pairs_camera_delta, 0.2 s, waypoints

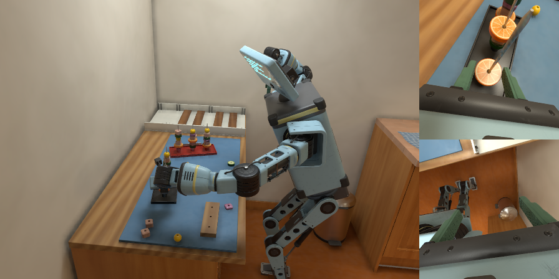R 348 -303 1894, -3 89 45, 9 -44 89, 110. L -200 206 1390, -13 31 94, 99 -5 16, 50. Base. Camera 1761, 2 -89 -45

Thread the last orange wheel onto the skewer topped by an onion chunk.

R: position x=-1 y=+0 z=+0 | L: position x=-1 y=+0 z=+1 rotation rx=-0.1 ry=-0.1 rz=+0.0 grip=+12 | base forward=+0 left=+0 turn_left=+0.0
